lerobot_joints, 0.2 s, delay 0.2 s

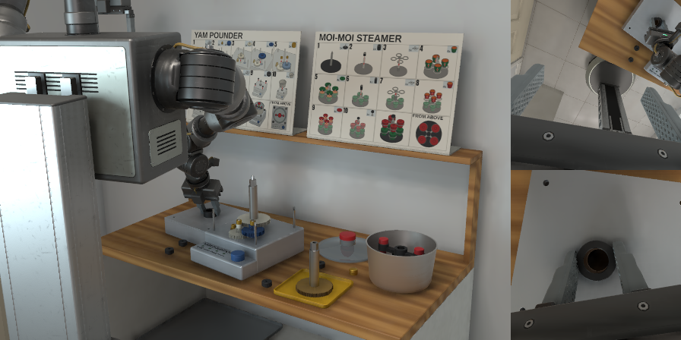R joints 75 -13 -120 52 -48 -24 -24, 632 47 70, 50 2 -87, 4 -100 0, 39. L joints 143 17 -139 72 -84 55 126, 559 297 590, 0 0 -100, 0 -100 0, 110. Torso joints 927. Camera -965 -808 703, 88 39 -27, 39 -92 -3
{"right_j1.pos": 74.5, "right_j2.pos": -13.3, "right_j3.pos": -120.3, "right_j4.pos": 52.1, "right_j5.pos": -47.9, "right_j6.pos": -24.3, "right_j7.pos": -24.3, "right_grip.pos": 35, "left_j1.pos": 142.7, "left_j2.pos": 16.5, "left_j3.pos": -139.2, "left_j4.pos": 72.0, "left_j5.pos": -83.9, "left_j6.pos": 55.2, "left_j7.pos": 125.5, "left_grip.pos": 100, "t1.pos": 927.0}

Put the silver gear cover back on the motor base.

{"right_j1.pos": 75.2, "right_j2.pos": -12.9, "right_j3.pos": -119.8, "right_j4.pos": 53.5, "right_j5.pos": -48.7, "right_j6.pos": -24.7, "right_j7.pos": -23.7, "right_grip.pos": 0, "left_j1.pos": 142.7, "left_j2.pos": 16.6, "left_j3.pos": -139.1, "left_j4.pos": 72.1, "left_j5.pos": -83.9, "left_j6.pos": 55.2, "left_j7.pos": 125.7, "left_grip.pos": 100, "t1.pos": 927.0}
